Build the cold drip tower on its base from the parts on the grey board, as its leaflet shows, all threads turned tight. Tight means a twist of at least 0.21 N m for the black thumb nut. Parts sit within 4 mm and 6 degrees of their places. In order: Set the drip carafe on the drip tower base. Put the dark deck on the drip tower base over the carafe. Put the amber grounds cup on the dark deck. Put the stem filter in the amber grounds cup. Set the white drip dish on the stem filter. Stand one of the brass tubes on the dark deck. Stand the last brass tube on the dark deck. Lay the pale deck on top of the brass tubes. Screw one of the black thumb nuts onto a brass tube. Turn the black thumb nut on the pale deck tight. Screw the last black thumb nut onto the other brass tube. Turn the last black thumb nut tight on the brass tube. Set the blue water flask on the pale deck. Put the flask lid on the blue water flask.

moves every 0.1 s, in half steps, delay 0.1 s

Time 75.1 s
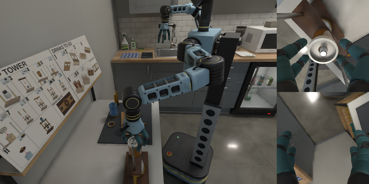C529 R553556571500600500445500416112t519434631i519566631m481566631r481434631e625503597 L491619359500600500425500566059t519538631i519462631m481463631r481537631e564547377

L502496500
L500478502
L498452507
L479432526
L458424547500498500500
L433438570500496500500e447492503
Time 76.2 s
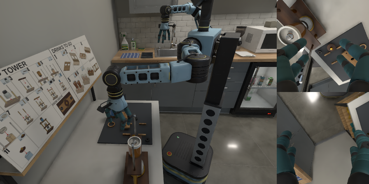C529 R553556571500600500445500416112t519434631i519566631m481566631r481434631e625503597 L472604377500600499423501563059t519538631i519462631m481463631r481537631e549545378

L436504617500494502500
L452512623500492502500
L467518627500492502500
L480524630502494501500
L491526632502494500500
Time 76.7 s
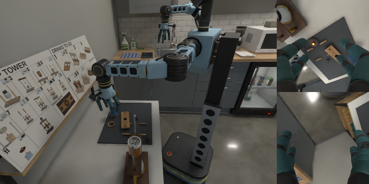C529 R553556571500600500445500416112t519434631i519566631m481566631r481434631e625503597 L458605402500600499419501559059t519538631i519462631m481463631r481537631e533546384

L497528632502494500500
L497528632500492502500
L499530632500492502500
L499530632500492502500
L499530632502492500500
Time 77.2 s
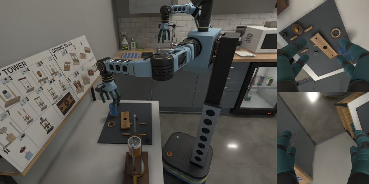C529 R553556571500600500445500416112t519434631i519566631m481566631r481434631e625503597 L456612430500600499416500555059t519538631i519462631m481463631r481537631e521548391

L500530634502494500500
L500530634502494500500e437516571
L497530632500494502500e439512579
L497528632500494502500
L497528632500494502500
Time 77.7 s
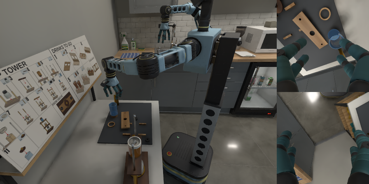C529 R553556571500600500445500416112t519434631i519566631m481566631r481434631e625503597 L455619458501600499414501550059t519538631i519462631m481463631r481537631e508552405

L499528632502494501500
L499530632502494501500
L499530632502494501500
L499530630
L498528626500496502500
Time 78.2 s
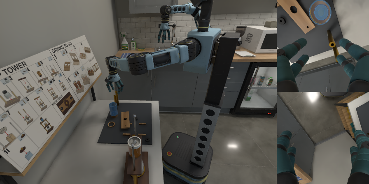C529 R553556571500600500445500416112t519434631i519566631m481566631r481434631e625503597 L454626487501600500411501547059t519538631i519462631m481463631r481537631e497556426

L499524607
L500518584
L500510551
L502504524
hold
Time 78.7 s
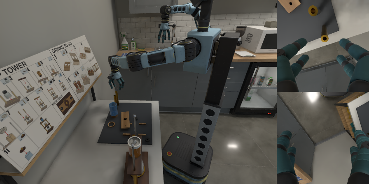C529 R553556571500600500445500416112t519434631i519566631m481566631r481434631e625503597 L453631509501600499411501545059t519538631i519462631m481463631r481537631e495560446

hold
hold
hold
hold
L501498498
hold
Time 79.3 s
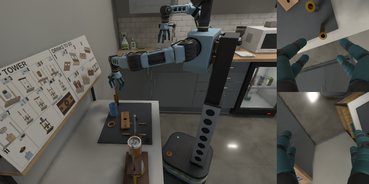C529 R553556571500600500445500416112t519434631i519566631m481566631r481434631e625503597 L453631510500600500411500545059t519538631i519462631m481463631r481537631e495560447

L501498496
hold
hold
hold
L502512500t500490500i500510500m500510500r500490500
L502526500t500488500i500512500m500512500r500488500
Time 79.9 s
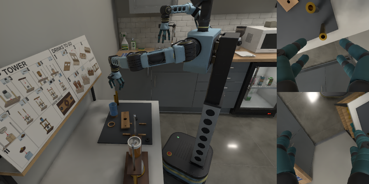C529 R553556571500600500445500416112t519434631i519566631m481566631r481434631e625503597 L453631509500600500411500545059t519538631i519462631m481463631r481537631e495560447

L504538499t500488500i500512500m500512500r500488500
L501542498t500496499i500506499m500506499r500494499
L504542499t500486496i500522494m500522494r500479494
L502542500t500495499i500508498m500507498r500493498
L502540500t500484496i500524492m500523492r500477492
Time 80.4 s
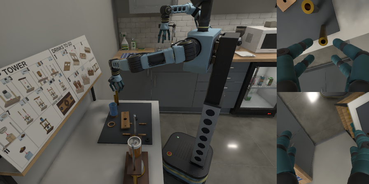C529 R553556571500600500445500416112t519434631i519566631m481566631r481434631e625503597 L453638509500600500411500545031t519524630i519477630m481477630r481523630e496563449

L501538498t500504503i500493503m500492503r500507503
L504530499i500491503
L503522497t500508503i500487504
L501512498t500504501i500493502m500493502
Lt500501500i500497501
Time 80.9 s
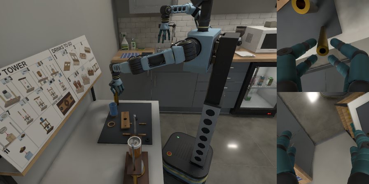C529 R553556571500600500445500416112t519434631i519566631m481566631r481434631e625503597 L453646509500600500411500545027t519522631i519479631m481479630r481520630e497567451

hold
Li500501499
hold
Li500501500
hold
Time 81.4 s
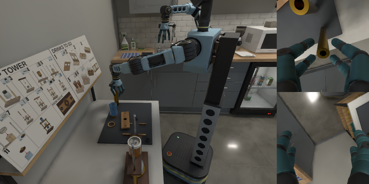C529 R553556571500600500445500416112t519434631i519566631m481566631r481434631e625503597 L453647509500600500411500545030t519523631i519477631m481477631r481522631e497567451

hold
Lt500494500i500505500m500505500r500495500
hold
Lt500494500i500506500m500505500
Lt500494500i500505500m500505500r500495500
Lt500494500i500505500m500505500r500495500
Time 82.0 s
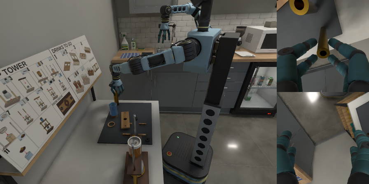C529 R553556571500600500445500416112t519434631i519566631m481566631r481434631e625503597 L453647509500600500411500545019t519517631i519482631m481482631r481518631e497567451

Lt500494500i500505500m500505500
Lt500499499i500501500m500505500r500495500
Lm500505500r500495500
Lm500505500r500495500
Lm500505500r500495500
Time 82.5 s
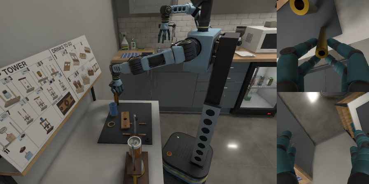C529 R553556571500600500445500416112t519434631i519566631m481566631r481434631e625503597 L453647509500600500411500545015t519514631i519484632m481489631r481511631e497567451

Lm500505500r500495500
Lm500505500r500495500
Lt500496499i500507498m500505498r500496498
Lt500489496i500518493m500514492r500486492
Lt500483492i500527486m500523485r500477485
Lt500482490i500529484m500525483r500475483
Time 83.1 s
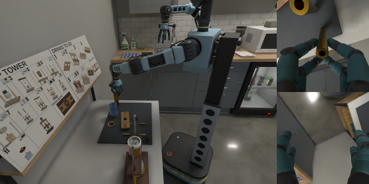C529 R553556571500600500445500416112t519434631i519566631m481566631r481434631e625503597 L453647509500600500411500545012t519513631i519486631m481495630r481506630e497567451

L502488500t500481491m500525484r500475484
L504470499
L502452500t500483492i500529484
L502440500
L506426490
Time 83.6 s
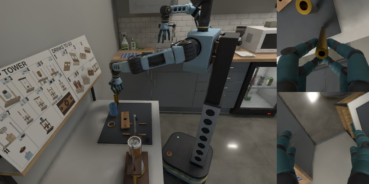C529 R553556571500600500445500416112t519434631i519566631m481566631r481434631e625503597 L453642509500600500411500545010t519512630i519486631m481495630r481505630e496565450

L515412476
L529412452
L545424423
L556438400
L561448388
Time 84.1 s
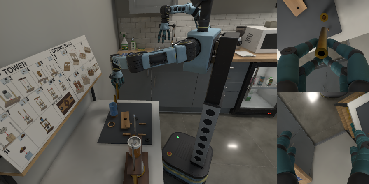C529 R553556571500600500445500416112t519434631i519566631m481566631r481434631e625503597 L458625500499600500411499545010t519512630i519486631m481495630r481505630e495558437

L560452384
L558454383
L551454380
L544454378
L536452376
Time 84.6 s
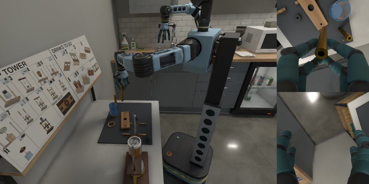C529 R553556571500600500445500416112t519434631i519566631m481566631r481434631e625503597 L469615476499600500411499545010t519512630i519486631m481495630r481505630e504553410

L527450374
L521450374
L516450373500500498500
L514450373
L512450373e583492445
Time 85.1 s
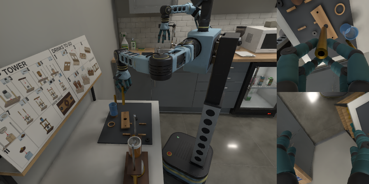C529 R553556571500600500445500416112t519434631i519566631m481566631r481434631e625503597 L474605449499600501411499545010t519512630i519486631m481495630r481505630e521548391

L514450373e581500453
L514450373
L514450373
L516450373
L518450372
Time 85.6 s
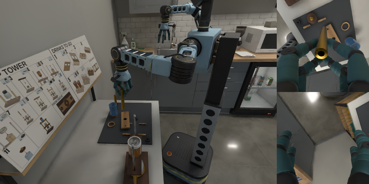C529 R553556571500600500445500416112t519434631i519566631m481566631r481434631e625503597 L477595422500600501411499545010t519512630i519486631m481495630r481505630e539547381

L521450374
L523450375
L525452375e550482492
L529452374e552460495
L531452373e545446499
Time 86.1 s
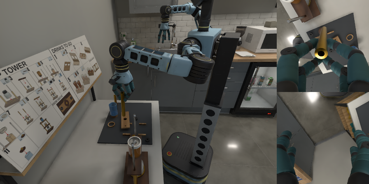C529 R553556571500600500445500416112t519434631i519566631m481566631r481434631e625503597 L481585395500600501411499545010t519512630i519486631m481495630r481505630e553546377

L531452373e535452502
L529450376e526456504
L529452376e518458506
L531452375
L531454375e502464508
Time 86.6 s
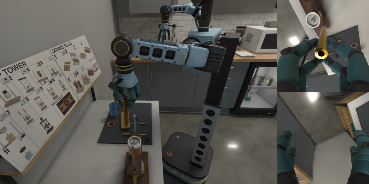C529 R553556571500600500445500416112t519434631i519566631m481566631r481434631e625503597 L487575368500600501411499545010t519512630i519486631m481495630r481505630e561536378

L530458379e492468508
L527466392e481472507
L523480416
L517494442
L510504467
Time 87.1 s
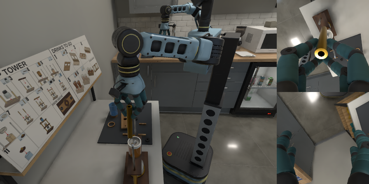C529 R553556571500600500445500416112t519434631i519566631m481566631r481434631e625503597 L492568346500600501411499545010t519512630i519486631m481495630r481505630e559530379

L504506485
L503504495
hold
hold
hold
hold
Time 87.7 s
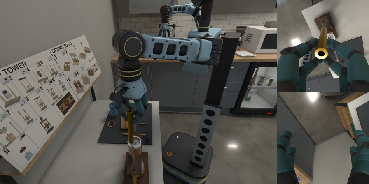C529 R553556571500600500445500416112t519434631i519566631m481566631r481434631e625503597 L493569343500600500411500545010t519512630i519486631m481495630r481505630e558530379

hold
L505498503
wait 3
L503498503
L500502502497500495500
L500506502496500491500
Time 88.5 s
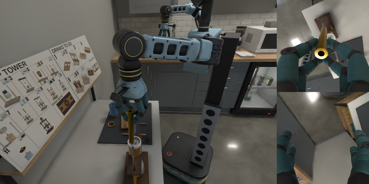C529 R553556571500600500445500416112t519434631i519566631m481566631r481434631e625503597 L493569343500600500411500545010t519512630i519486631m481495630r481505630e558530379

L500510502
L502510501497500497500
L502510501
L504510501
L504510501
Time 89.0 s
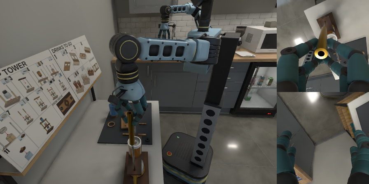C529 R553556571500600500445500416112t519434631i519566631m481566631r481434631e625503597 L492572343504600498411504545010t519512630i519486631m481495630r481505630e557530379

L504510501
L502510501
L502510501
L502510501
L504510501
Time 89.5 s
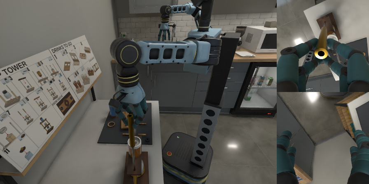C529 R553556571500600500445500416112t519434631i519566631m481566631r481434631e625503597 L492575343504600498411504545010t519512630i519486631m481495630r481505630e558531379

L504510501
L504510501
L502510500
L502510500
hold
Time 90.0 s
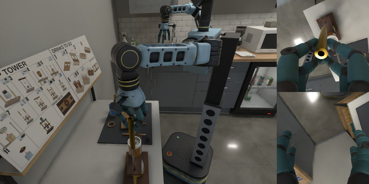C529 R553556571500600500445500416112t519434631i519566631m481566631r481434631e625503597 L493577343504600498411504545010t519512630i519486631m481495630r481505630e558531379

hold
hold
hold
L504516501
L504534501
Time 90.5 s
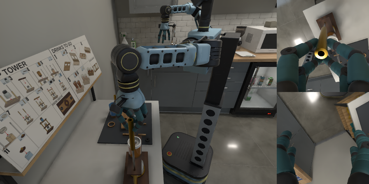C529 R553556571500600500445500416112t519434631i519566631m481566631r481434631e625503597 L492578343504600498411504545010t519512630i519486631m481495630r481505630e558532379

L502552501
L502560501
L502564501e503522495
L502566501e503524495
L502566501e501526496
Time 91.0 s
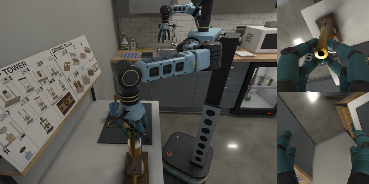C529 R553556571500600500445500416112t519434631i519566631m481566631r481434631e625503597 L492591343504600498411505545010t519512630i519486631m481495630r481505630e559535378

L504562501
L504554501
L504542501
L502530501
L502522501
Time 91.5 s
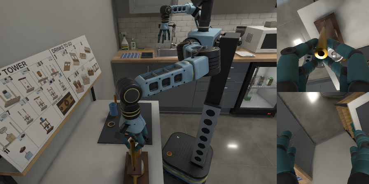C529 R553556571500600500445500416112t519434631i519566631m481566631r481434631e625503597 L493603343504600498411505545010t519512630i519486631m481495630r481505630e559539377

L502516501
L504514501
L504514501
L502514501t500483493i500530483
L502514501
